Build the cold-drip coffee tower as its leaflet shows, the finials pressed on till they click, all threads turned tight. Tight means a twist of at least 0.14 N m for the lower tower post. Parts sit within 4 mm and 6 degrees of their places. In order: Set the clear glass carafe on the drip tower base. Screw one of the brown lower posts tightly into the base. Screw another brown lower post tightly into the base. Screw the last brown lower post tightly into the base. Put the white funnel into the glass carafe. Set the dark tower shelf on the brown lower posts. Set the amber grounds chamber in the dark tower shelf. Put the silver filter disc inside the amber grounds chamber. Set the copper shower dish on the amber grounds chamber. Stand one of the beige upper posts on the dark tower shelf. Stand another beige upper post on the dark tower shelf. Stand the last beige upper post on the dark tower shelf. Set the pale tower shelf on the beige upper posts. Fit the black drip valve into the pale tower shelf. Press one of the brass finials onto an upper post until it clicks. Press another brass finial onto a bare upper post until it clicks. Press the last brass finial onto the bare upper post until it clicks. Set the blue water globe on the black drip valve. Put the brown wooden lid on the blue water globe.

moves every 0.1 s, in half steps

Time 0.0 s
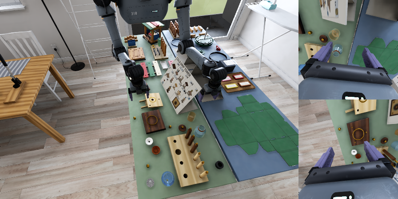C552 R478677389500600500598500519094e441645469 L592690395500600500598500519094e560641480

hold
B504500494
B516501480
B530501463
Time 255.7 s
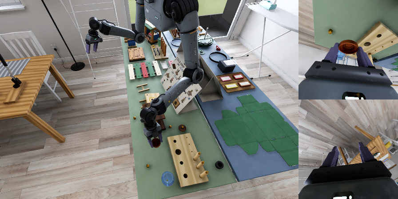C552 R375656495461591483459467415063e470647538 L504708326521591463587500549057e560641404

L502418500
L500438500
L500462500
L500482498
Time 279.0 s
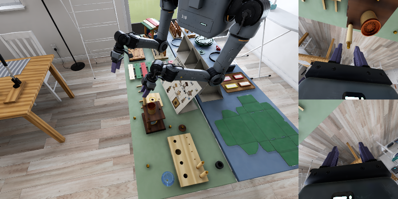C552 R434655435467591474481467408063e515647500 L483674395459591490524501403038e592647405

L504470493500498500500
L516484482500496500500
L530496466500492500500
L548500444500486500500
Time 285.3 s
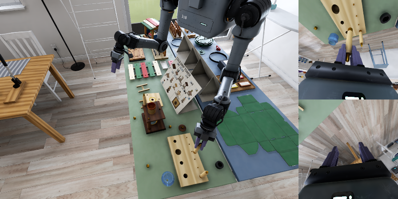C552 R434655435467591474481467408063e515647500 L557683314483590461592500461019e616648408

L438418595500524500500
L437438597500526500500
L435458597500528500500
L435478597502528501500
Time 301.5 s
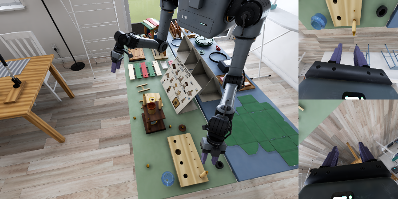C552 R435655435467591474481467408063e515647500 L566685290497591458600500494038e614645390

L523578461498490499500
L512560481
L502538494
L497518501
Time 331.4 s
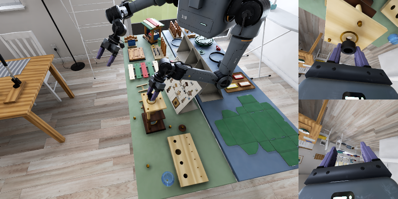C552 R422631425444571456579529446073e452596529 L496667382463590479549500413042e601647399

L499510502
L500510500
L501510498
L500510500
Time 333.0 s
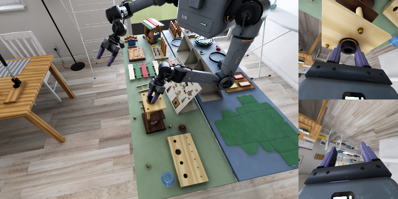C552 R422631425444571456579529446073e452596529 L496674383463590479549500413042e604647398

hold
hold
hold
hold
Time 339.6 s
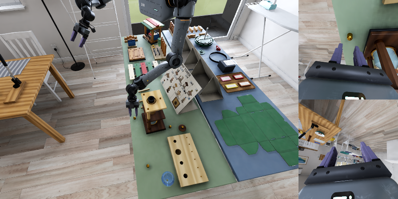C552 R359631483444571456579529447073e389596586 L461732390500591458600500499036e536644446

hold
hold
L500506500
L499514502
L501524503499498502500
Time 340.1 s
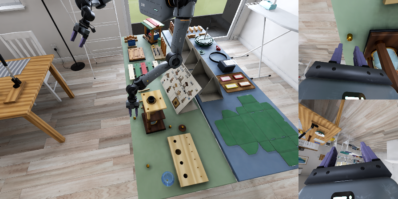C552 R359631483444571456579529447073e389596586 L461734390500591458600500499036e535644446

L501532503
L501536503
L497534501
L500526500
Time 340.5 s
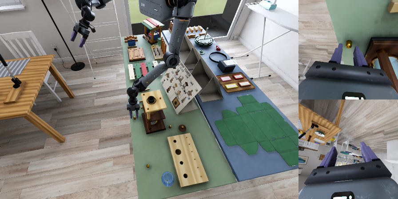C552 R359631483444571456579529447073e389596586 L461741390500591458600500500036e530643447

L500516500
hold
hold
hold
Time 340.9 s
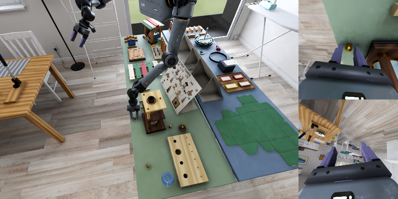C552 R359631483444571456579529447073e389596586 L461743391499591458600500500036e528643447

hold
L500500500500502500464
hold
L500500500500500500500
hold
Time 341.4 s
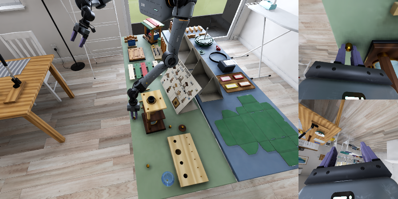C552 R359631483444571456579529447073e389596586 L461743391499591458600500499019e529643447

hold
L500500500
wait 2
L500488500
L500472500e523502493
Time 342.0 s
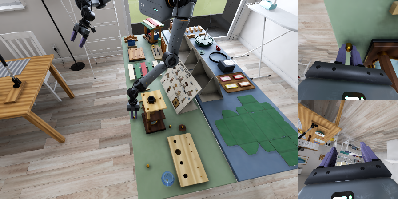C552 R359631483444571456579529447073e389596586 L461742391499591458600501499019e530643447

L501450498e539504490
L500432500500502500500e547504492
L500420500e547502490
L500414500501504498500
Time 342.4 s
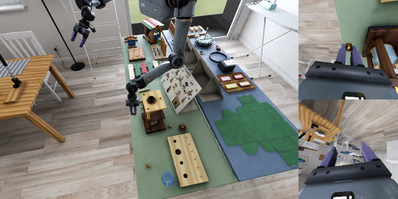C552 R359631483444571456579529447073e389596586 L461725391498591458600501498019e539644445

L498412499501506498500
L498412499500506500500
L500414500500506500500
L501414498500508500500
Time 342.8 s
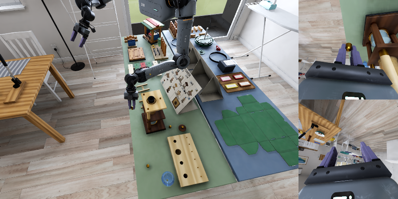C552 R359631483444571456579529447073e389596586 L461706391496591458600501492019e547643442

L499412497500508500500
L503412499501508498500
L508412502501508498500
L518414502500508500500
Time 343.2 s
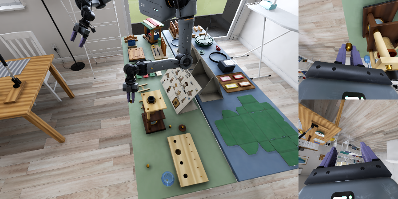C552 R359631483444571456579529447073e389596586 L462686391494591458599501486019e551642440

L528414505500510500500
L538414506499508497500
L544414506498508499500
L548416507500508500500
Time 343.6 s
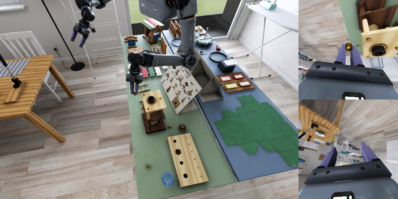C552 R359631482444571456579529447073e389596586 L471666392490590458598501479019e558642441

L549432510501506498500
L548450507501506498500
L542476505
L535500507500504500500
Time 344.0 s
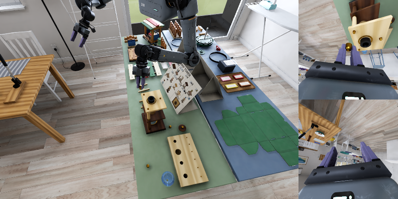C552 R359631483444571456579529447073e389596586 L481657394489591459597500475019e564643446

L524526504
L516546501
L506544500
L502532501
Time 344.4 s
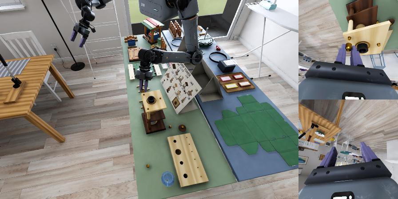C552 R359631483444571456579529447073e389596586 L484666394489591459597500474019e569643451

L500516500
hold
hold
L500500500
L500504500
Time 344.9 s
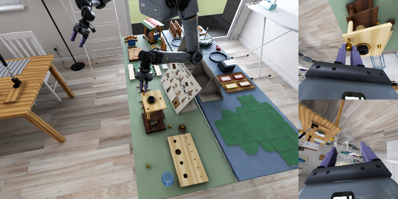C552 R359631483444571456579529447073e389596586 L484667394489591459597500474019e570643451

L500508500
L500510500
L498512499
L498512499
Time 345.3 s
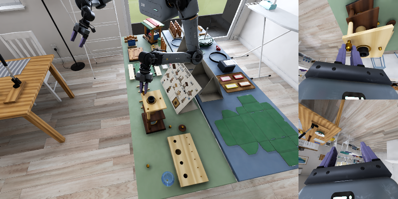C552 R359631483444571456579529447073e389596586 L484670394489591459597500474019e570643452

L500510500
L502510501
L500512500
L500512500
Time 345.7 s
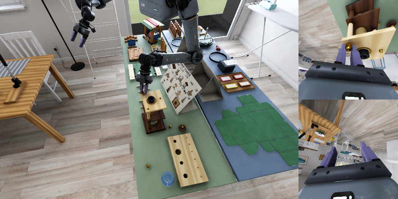C552 R359631483444571456579529447073e389596586 L484672394489591459597500474019e570643452

L500510500
L500510500
L500512500
L501518503
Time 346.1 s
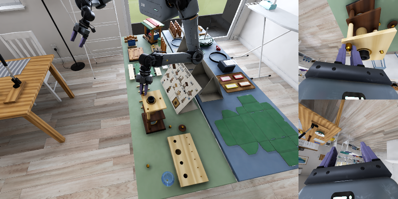C552 R359631482444570456579529447073e389596586 L484673394488590459597501474019e571642452

L501522503
L502498501
hold
L498498499500500500500
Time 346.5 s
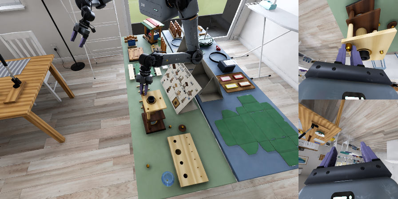C552 R359631483444571456579529447073e389596586 L484673394488591459597501474019e570643453

hold
hold
hold
hold
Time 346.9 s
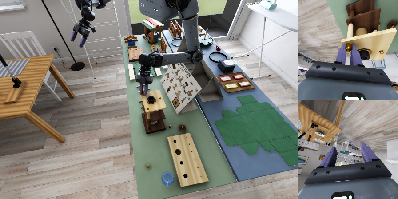C552 R359631483444571456579529447073e389596586 L484673394488590459597501474019e571643453

L502494501
L502492501
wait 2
L501498498
hold
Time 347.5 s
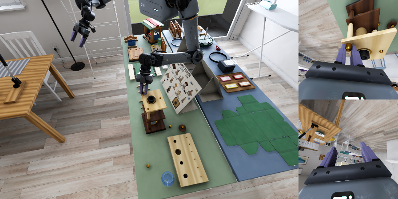C552 R359631483444571456579529447073e389596586 L484672394488591459596501474019e570643453

hold
L500502500
L500504500
hold
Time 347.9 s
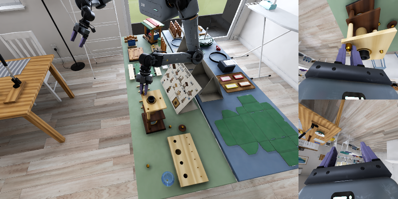C552 R359631483444571456579529447073e389596586 L484673394488590459597500474019e571642452

hold
hold
hold
L500500500501500498513
hold
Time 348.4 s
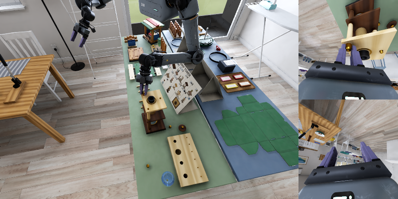C552 R359631483444571456579529447073e389596586 L484673394489590459597500474019e571642452

hold
hold
hold
hold
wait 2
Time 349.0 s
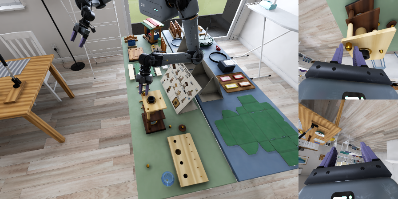C552 R359631483444571456579529447073e389596586 L484673394489591459597500474032e571642452

L500488500
L500476500
L500470500
L500472500
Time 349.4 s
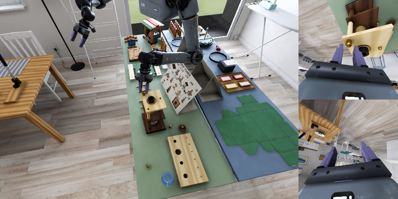C552 R359631483444571456579529447073e389596586 L484668394489591459596500474032e570642451

L501482498
hold
hold
B499501500
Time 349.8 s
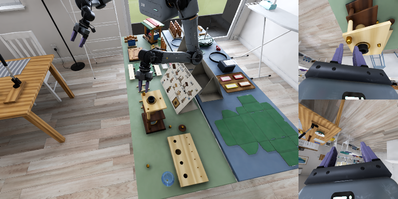C552 R359631483444571456579529447073e389596586 L484666394489591459597500474032e569642451

B493505500
B481513500
B469521501
B460527501
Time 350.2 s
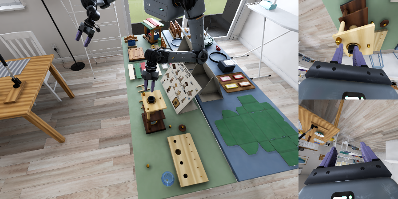C552 R371631484444571456579529447073e398596587 L496666395489591459597499474032e579642451

B457530501
B459528501
B466523500
B477516500
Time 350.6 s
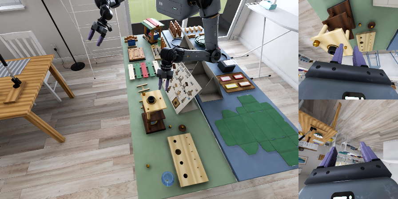C552 R392632486445571456579529447073e419596589 L517666398489591459597499474032e600642454

B491507500
hold
hold
hold
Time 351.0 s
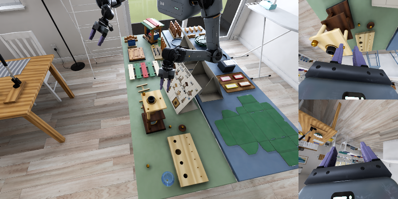C552 R393631486444570456579529447073e422596589 L518666398489591459597500474032e603642454

hold
hold
L511512499500500500504
L524528497
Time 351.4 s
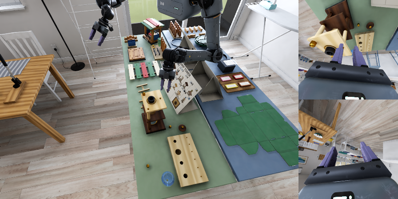C552 R393631486444571456579529447073e422596589 L520668397489591459597500474032e604642455

L542554495
L554574488
L564586485
L563590476
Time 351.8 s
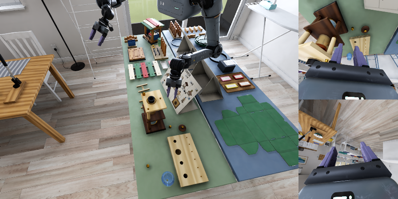C552 R393631486445571456580529447073e422596589 L532685394489591459597500474036e608643470

L551590466
L535590457
L514590446
L493590439
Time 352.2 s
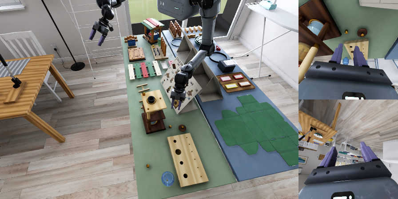C552 R393631486444571456579529447073e422596589 L538706384489591459597500474036e600646479

L477590436
L470590438
L471584448
L475576460
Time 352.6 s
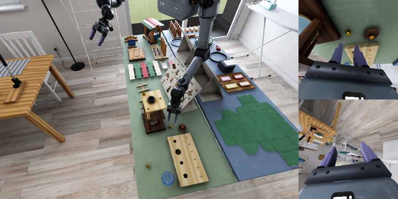C552 R393631486444570456579529447073e422596589 L532725372490591459597499474036e588648467

L484558478
L492536491
L499516497
L499504497
